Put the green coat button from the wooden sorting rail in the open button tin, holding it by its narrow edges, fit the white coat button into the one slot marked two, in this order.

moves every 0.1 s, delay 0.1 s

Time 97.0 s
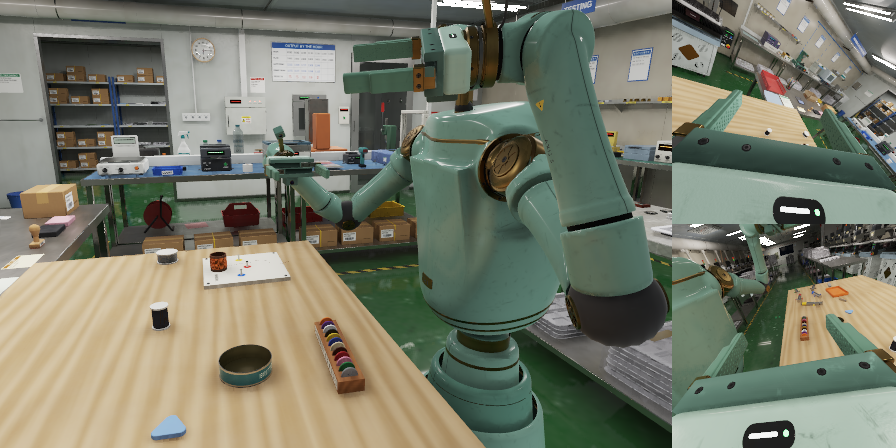C514 R481533501536507407407499464110e510575580 L504483386401506516512464593110e577548360

hold
L500503501499501500500
L500508502498503499492
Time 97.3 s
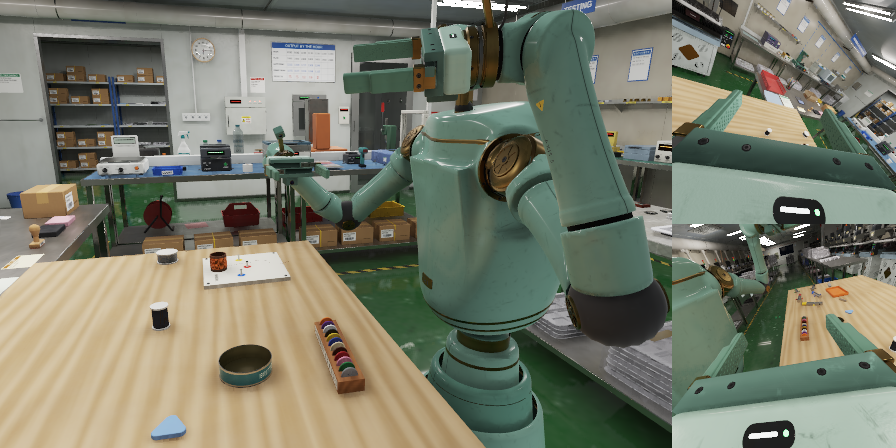C514 R481533501536507407407499464110e510575580 L504483386401506516513464593110e577548360

L499516503496507498500
R501499500 L499526504494511498493
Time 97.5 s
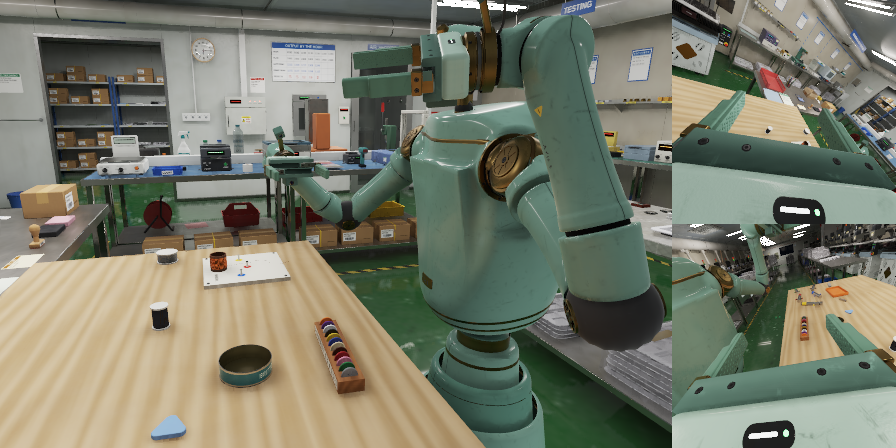C514 R481533501536507407407499464110e510575580 L504486387402508519515466593102e576549361

L499532506492513497500
L498534507491514496494
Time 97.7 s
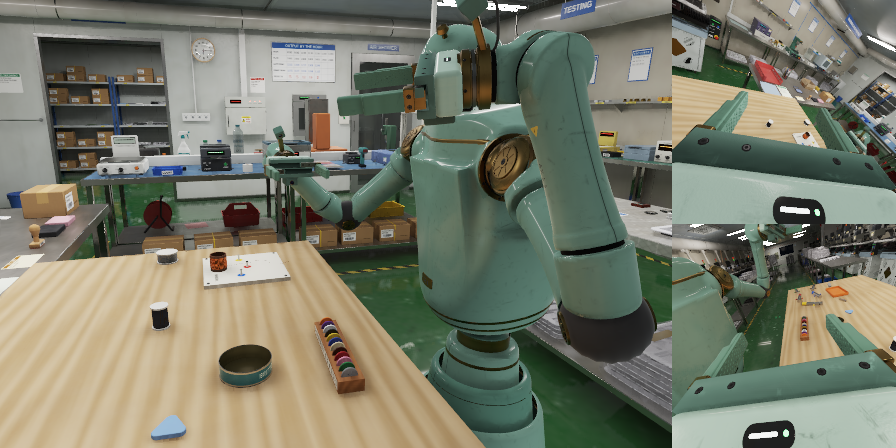C514 R481533501536507407407499464110e510575580 L503492388404511527523471593095e576554363

L498535506491515496500
L499536506491515496493
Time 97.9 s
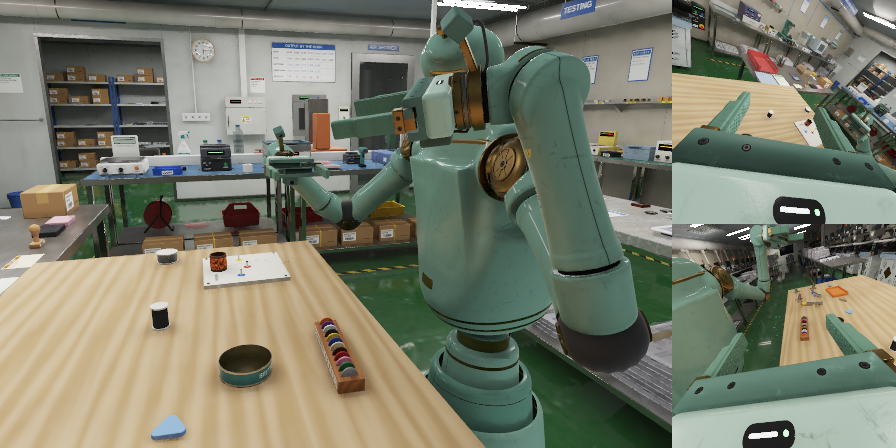C514 R481533501536507407407499464110e510575580 L503500389408516537533477592089e577559365

L499536506491514496500
L499535506491514496493e507510506
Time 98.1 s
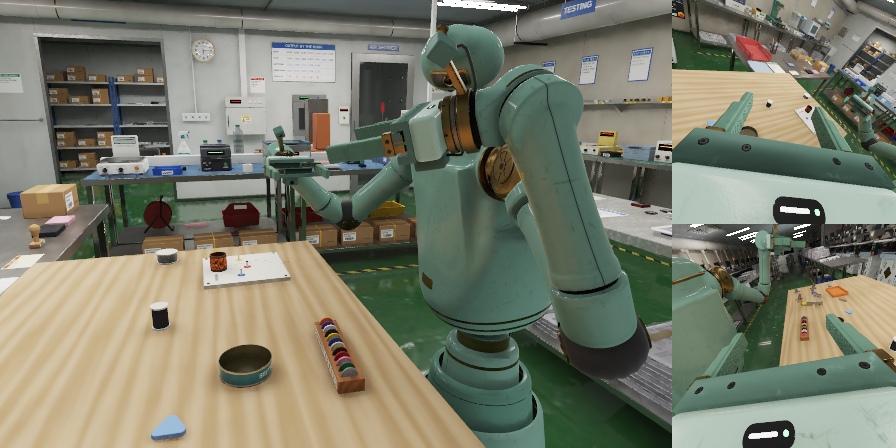C514 R481533501536507407407499464110e510575580 L502508390413521545542482589082e579562367

L499535505491514496500
L500535505491514496494
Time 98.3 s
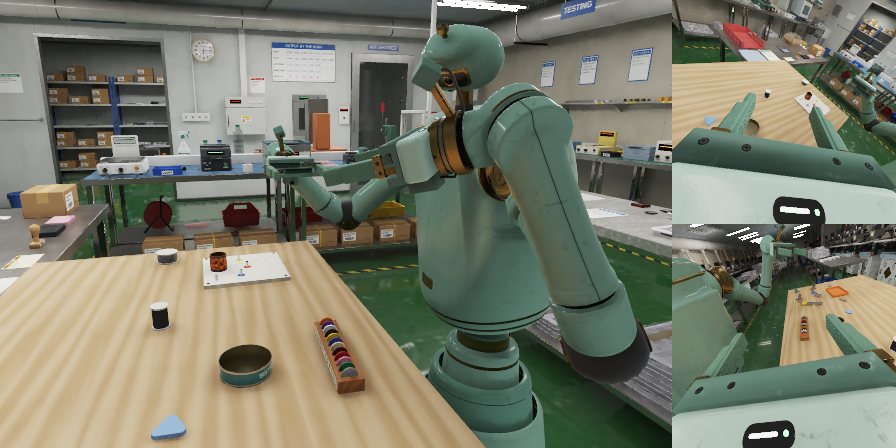C514 R481533501536507407407499464110e510575580 L502516392419527553551487585075e581565369

L500536505491515496500
L500536505491515496493
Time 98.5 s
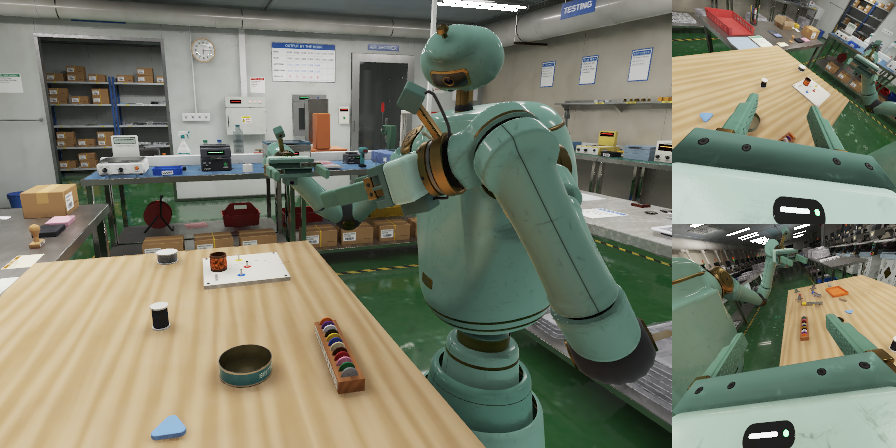C514 R481533501536507407407499464110e510575580 L502524393426533559560491580069e583565369

L500536505491514496500
L500535504491514497494
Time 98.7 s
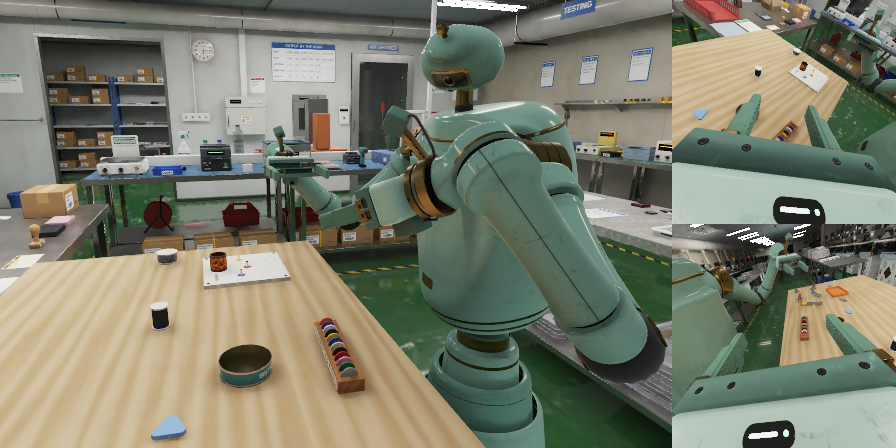C514 R481533501536507407407499464110e510575580 L502532394434539565568494573062e585565369

L500536504491514497500
L500537504491514496493e502491495
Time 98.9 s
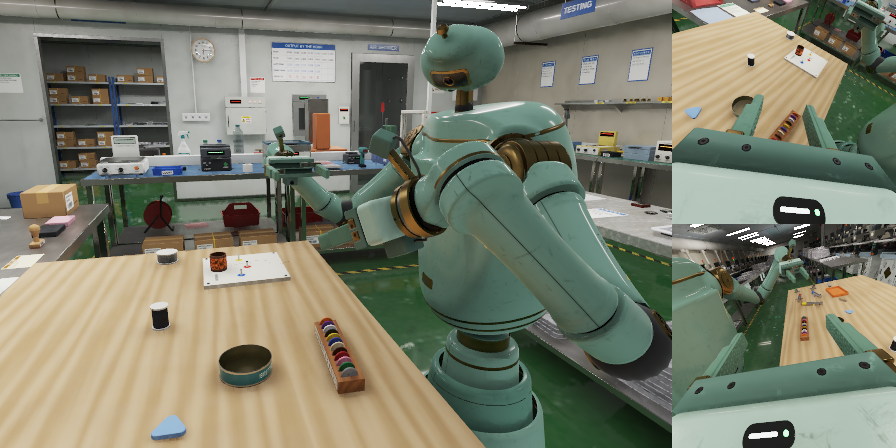C514 R481533501536507407407499464110e510575580 L501540395443545569576497565056e587563368

L501537503491514496500e499490494
L501536502491514496494
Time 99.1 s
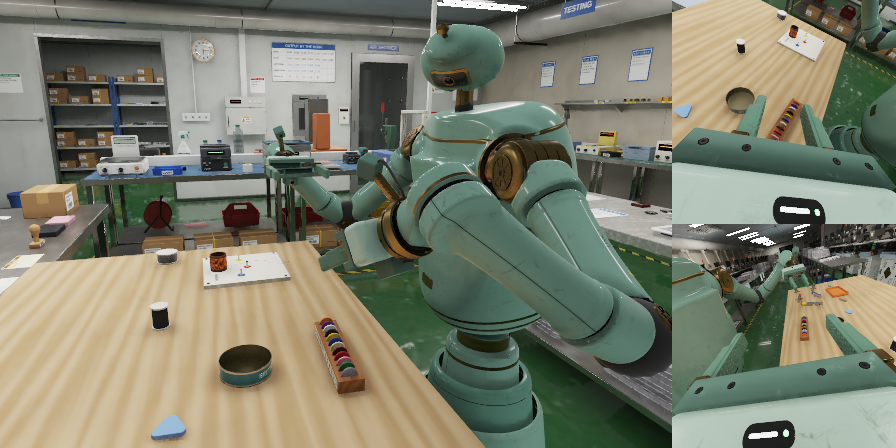C514 R481533501536507407407499464110e510575580 L501548395452551571582499557049e588561367

L501537502491514496500
L501537502491514497494
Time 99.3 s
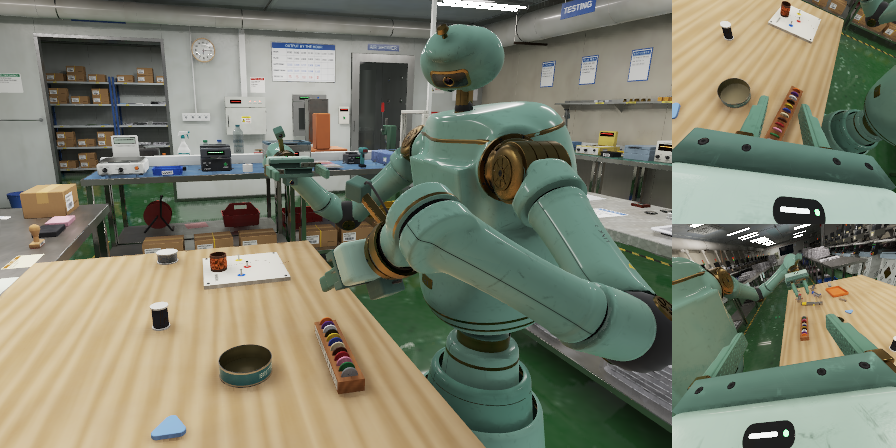C514 R481533501536507407407499464110e510575580 L501557396461557572588500547043e587559365

L502537502491514497500
L502537502491514497500
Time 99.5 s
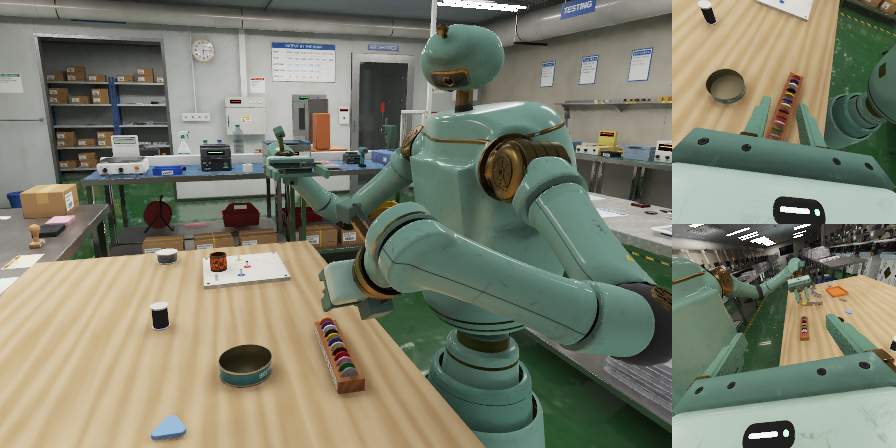C514 R481533501536507407407499464110e510575580 L501565396471563572593501537037e586555363

L501530501493511497500
L501520500495507498500
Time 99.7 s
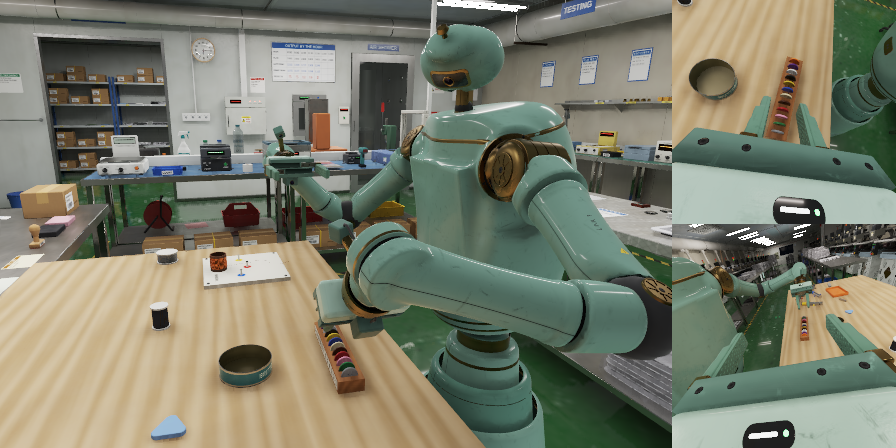C514 R481533501536507407407499464110e510575580 L502573397480568571596500527037e584553362

L501510500497504499500
L501503500498501500497
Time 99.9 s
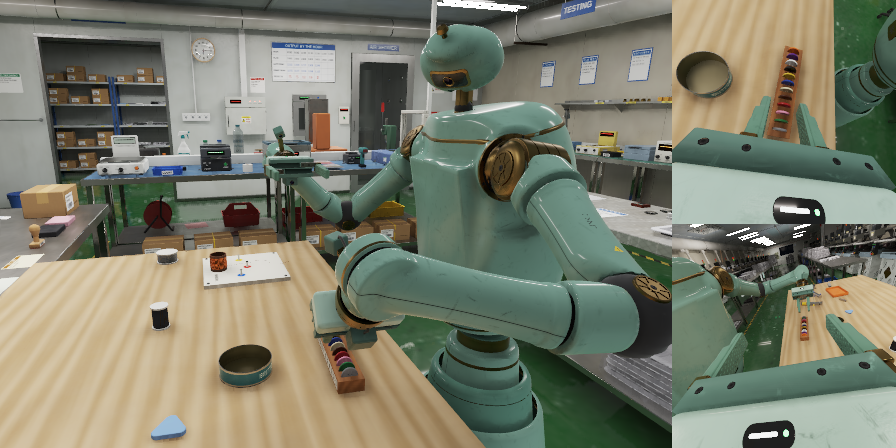C514 R481533501536507407407499464110e510575580 L502577397484570569597500523037e582552362

L501500500499500500497
L501500500500500500497
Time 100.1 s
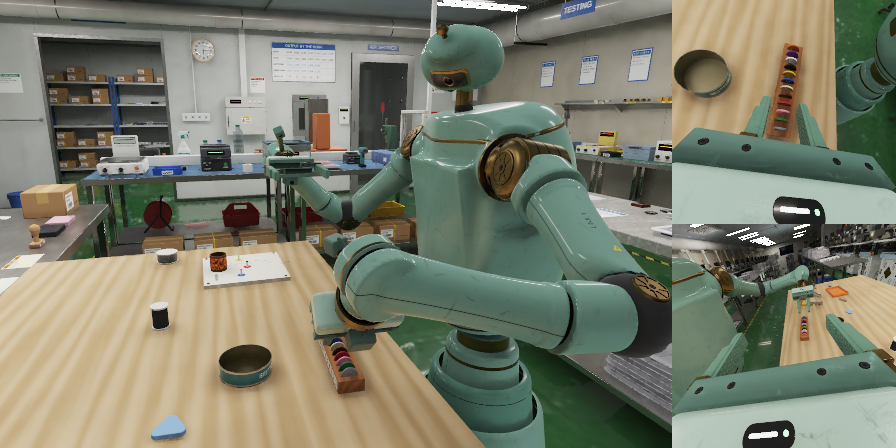C514 R481533501536507407407499464110e510575580 L502577396484571569597500523037e582552362

L500499500500500500497
L500499501500500500497
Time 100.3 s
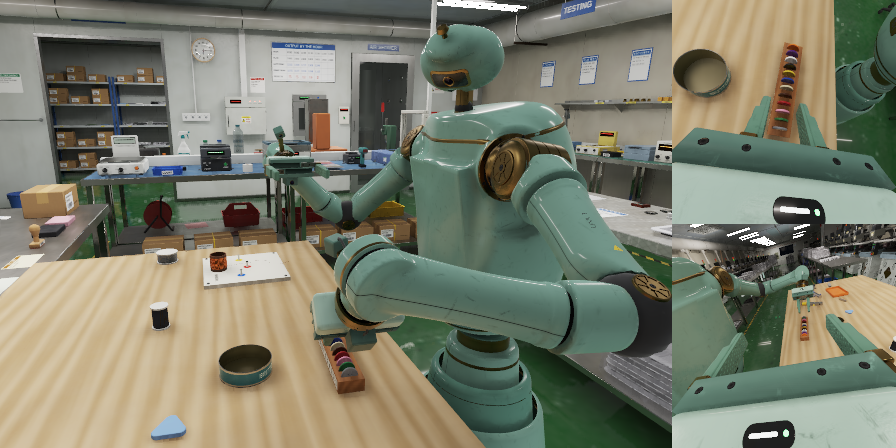C514 R481533501536507407407499464110e510575580 L502577396484571569597500522034e582552362

hold
hold
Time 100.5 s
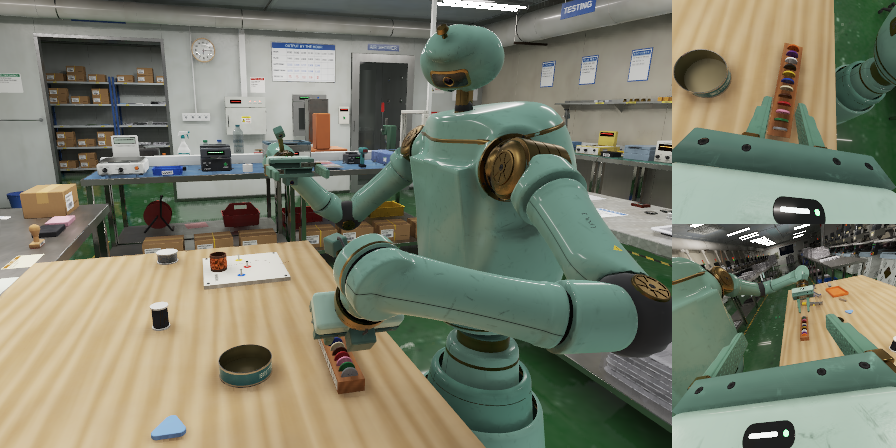C514 R481533501536507407407499464110e510575580 L502577397484571569597500522034e582552362

L501501500
L502507499
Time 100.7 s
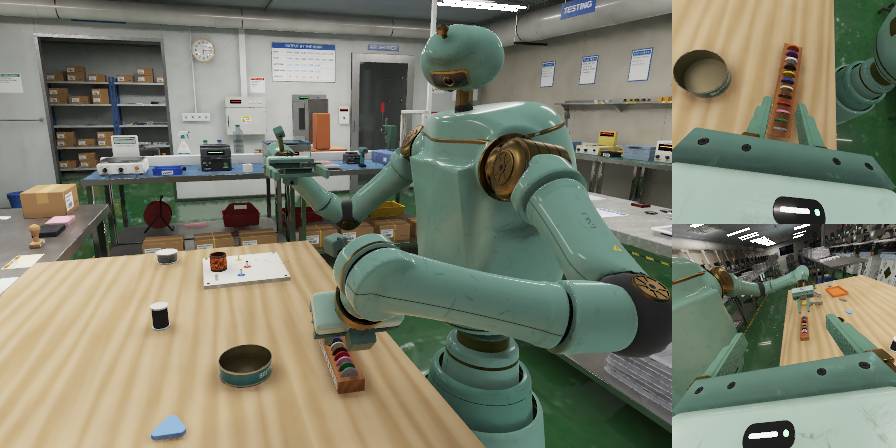C514 R481533501536507407407499464110e510575580 L502577397484571569597500522034e582552362

L504514498e505508503
L504518498500499500500
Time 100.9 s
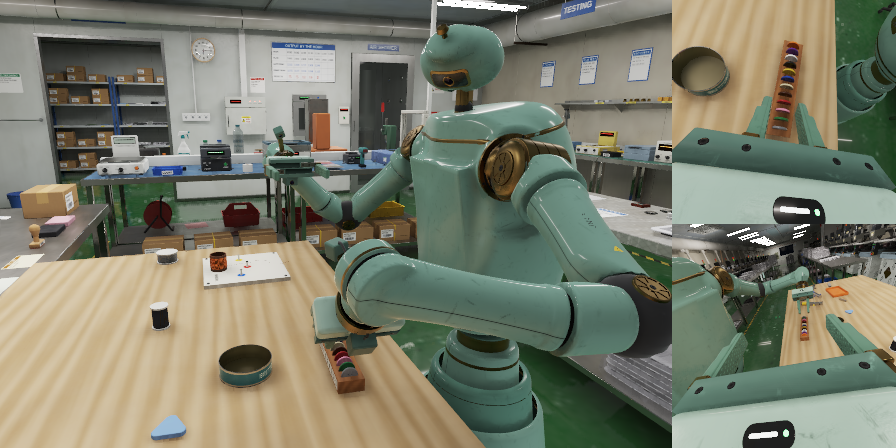C514 R481533501536507407407499464110e510575580 L502580396484571569597500522034e582552362

L503519498
L502514499
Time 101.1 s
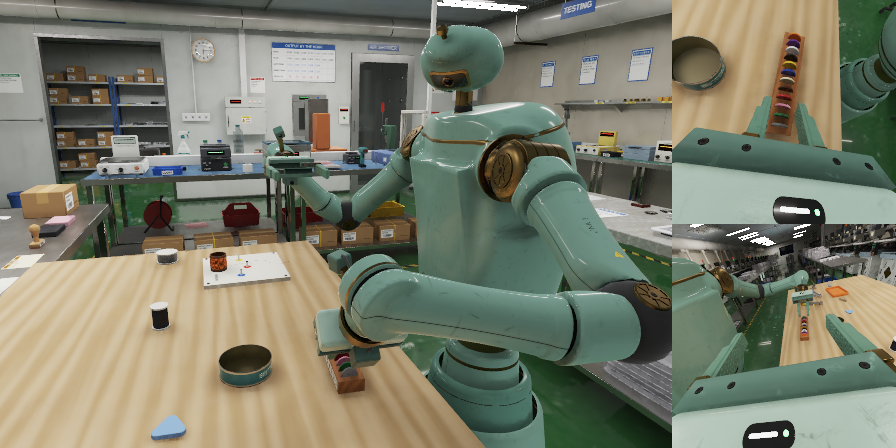C514 R481533501536507407407499464110e510575580 L503584396484571569597500523034e583554363

L501508500
L500504500
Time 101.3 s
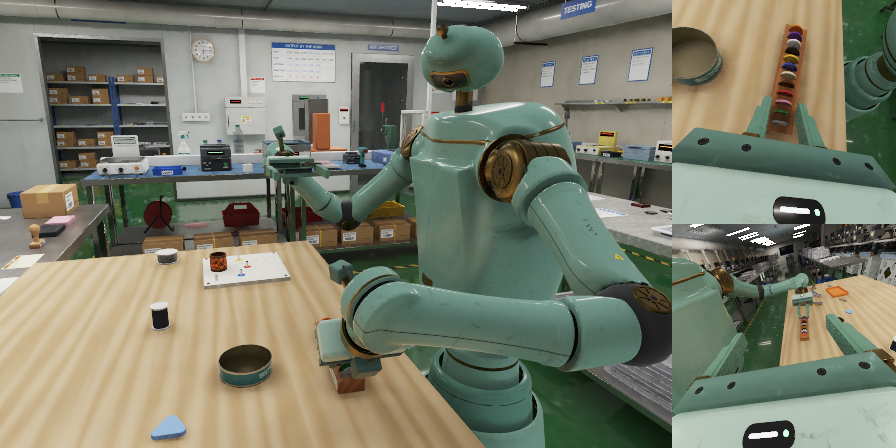C514 R481533501536507407407499464110e510575580 L503587396484571569597500523034e584555363

hold
hold
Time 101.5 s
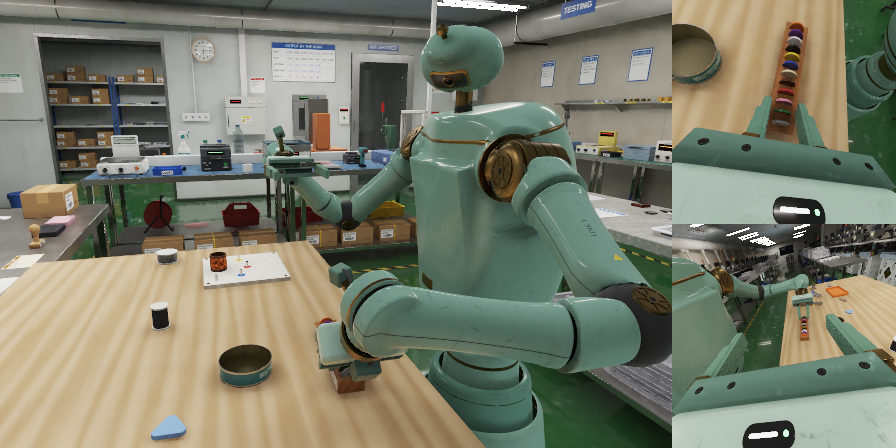C514 R481533501536507407407499464110e510575580 L503587396484571569597500523034e584556363

L501499500500500500487
hold
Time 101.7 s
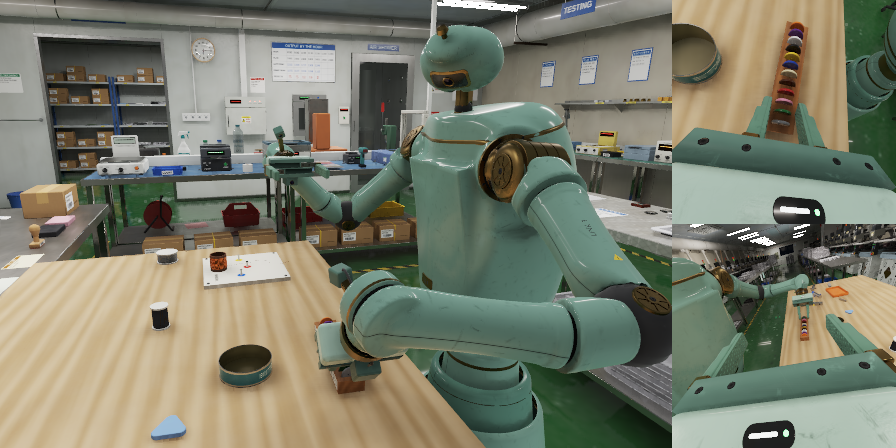C514 R481533501536507407407499464110e510575580 L503587396484571569597500523034e584556363

hold
hold
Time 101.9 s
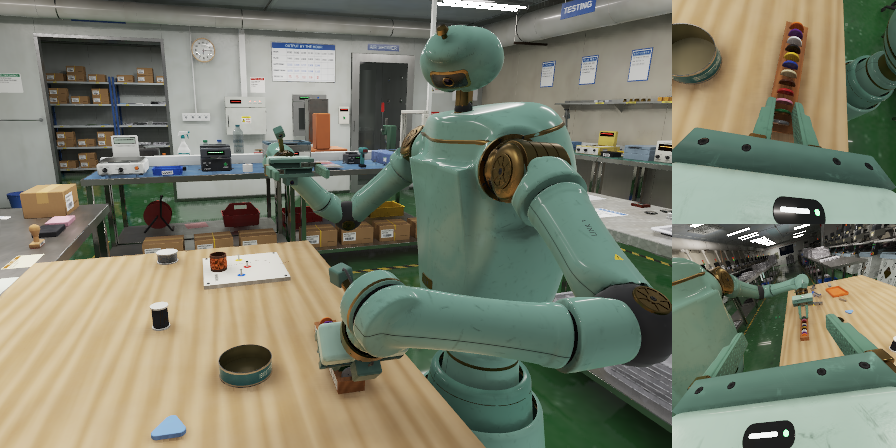C514 R481533501536507407407499464110e510575580 L503587395484571569597500523024e584556363

hold
L500500500500500500496
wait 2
L500494500
L500488500
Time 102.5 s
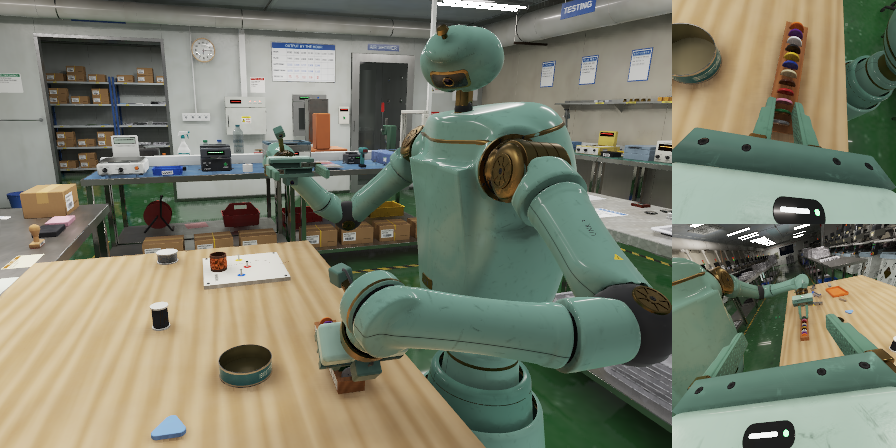C514 R481533501536507407407499464110e510575580 L503587395484571569597500523024e584556363

L501480500
L498475501
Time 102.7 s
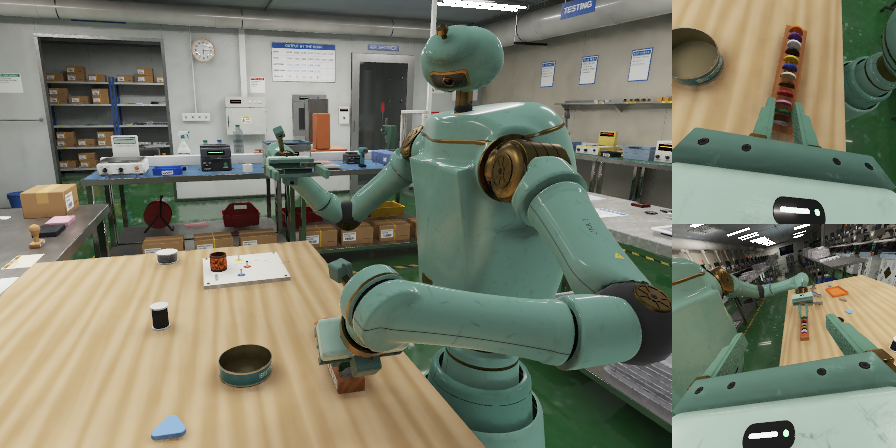C514 R481533501536507407407499464110e510575580 L503585395484571569597500523024e584555363

L486476503498496499500
L472481505495492498500
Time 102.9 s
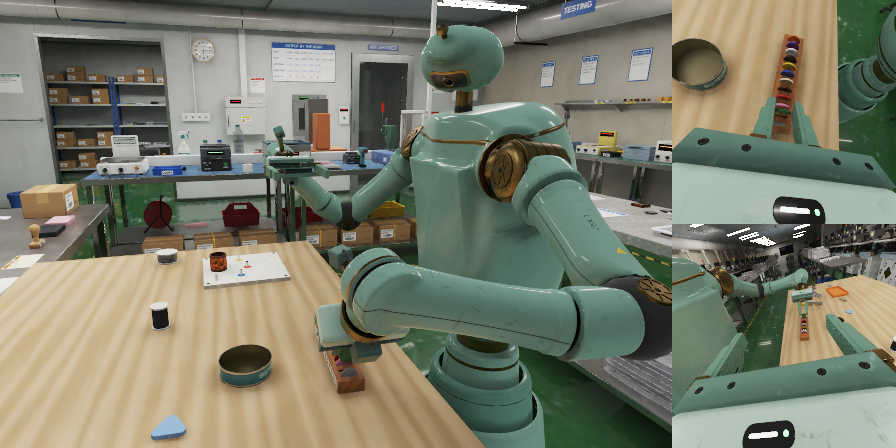C514 R481533501536507407407499464110e510575580 L503580396484571569597500523024e583552362

L461492506493489497500e465507506
L456503506492487497500e460511510
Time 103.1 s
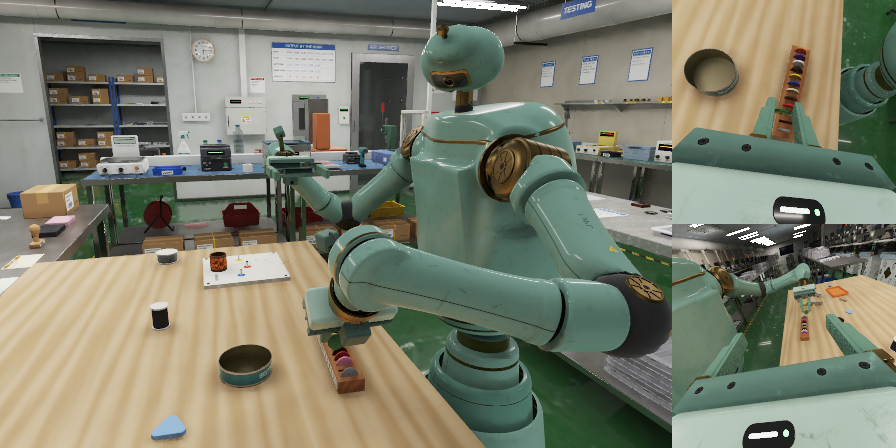C514 R481533501536507407407499464110e510575580 L497575397481574565596499529024e578552362

L454508507491487497500e459510512
L454509507491487497500e459507514
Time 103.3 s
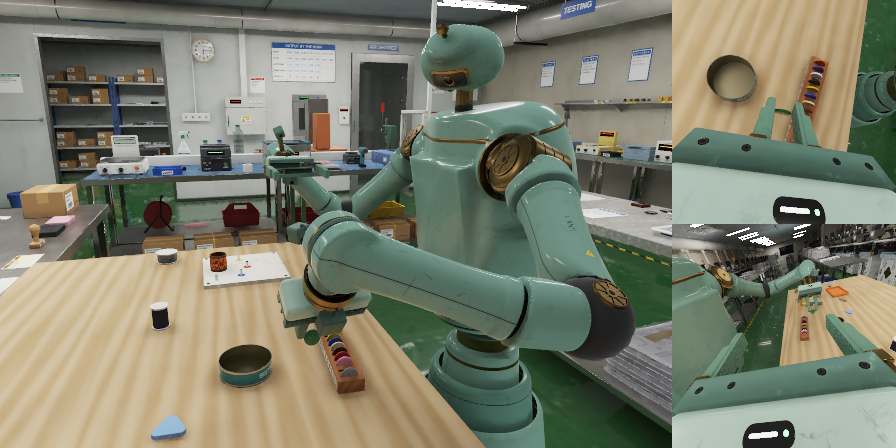C514 R481533501536507407407499464110e510575580 L488576398478578559593498538024e569554364

L456507507491487497500e461504515
L460507506491488497500
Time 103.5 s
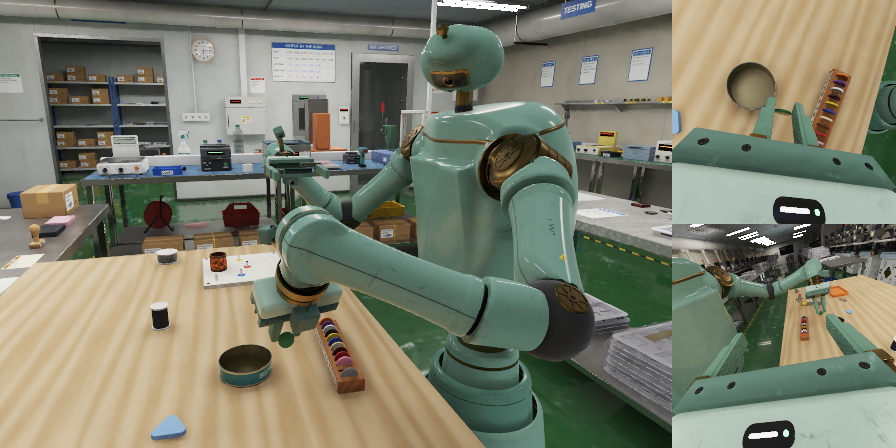C514 R481533501536507407407499464110e510575580 L478578399475582551589498546024e560556367

L470506504493491498500
L482503502496494499500
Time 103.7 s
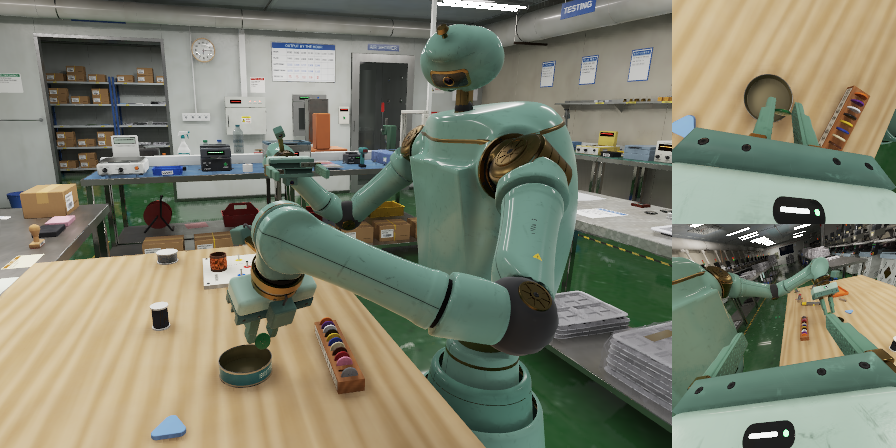C514 R481533501536507407407499464110e510575580 L469579401473586544584499554024e552556370

L492501501
hold
